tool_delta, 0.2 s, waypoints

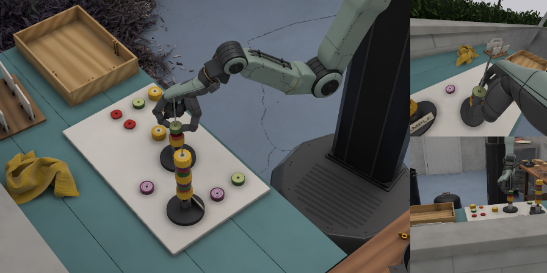R -102 1384 1278, -14 91 -40, -94 0 33, 17, tips 23 30 129, 23 80 131, 8 54 76, -14 52 68. Camera 2275, -1 74 67, 100 1 0

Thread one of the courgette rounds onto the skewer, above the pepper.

R495499511500500500485t499504499i501493498m500500500r500500500
